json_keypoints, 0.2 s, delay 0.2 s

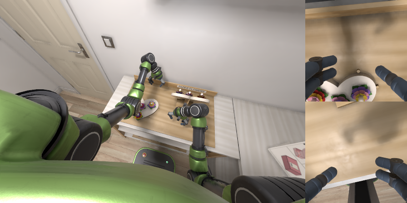R 398 -74 111, 0 0 -100, -17 -99 0, 62, tips 0 -40 139, 12 39 140, -12 39 140. L 662 147 127, 0 0 -100, -17 -99 0, 62, tips 0 40 139, 12 -39 140, -12 -39 140. Base. Camera 99 19 811, 49 14 -86, 28 -96 0
{"right": {"points": [398.0, -73.7, 230.6, 404.8, -33.3, 110.6, 390.7, -114.3, 110.6], "thumb": [0.0, -40.1, 139.0], "index": [11.5, 39.2, 140.2], "middle": [-11.5, 39.3, 140.2]}, "left": {"points": [661.5, 147.5, 246.7, 654.4, 106.8, 126.7, 668.6, 188.0, 126.7], "thumb": [0.0, 40.3, 138.7], "index": [11.5, -38.8, 139.8], "middle": [-11.5, -39.5, 140.1]}, "base": [0.0, 0.0, 0.000]}

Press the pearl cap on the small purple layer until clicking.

{"done": true}
